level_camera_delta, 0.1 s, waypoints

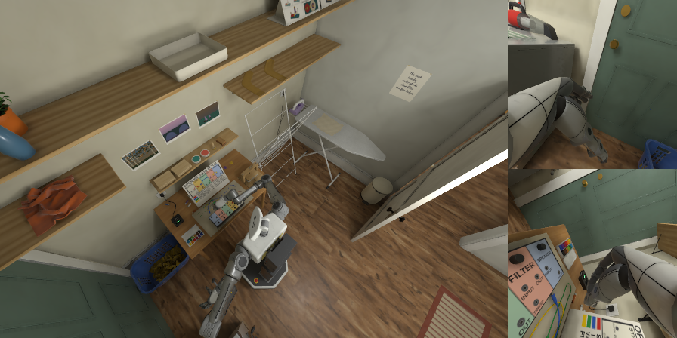R -357 1682 685, -61 78 16, -55 -27 -79, 0, tips 19 43 121, 21 54 122, 7 48 68, -11 46 60. L -389 1804 -2, -75 66 8, 14 4 99, 104, tips 9 10 133, 25 -112 135, 6 -113 135, -11 -113 131. Base. Camera 2603, 0 84 55, 100 0 0

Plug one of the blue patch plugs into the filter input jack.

R527509488519486512501t501512496i502491495m500500500r500500500 L500499500500500500500 B500501500
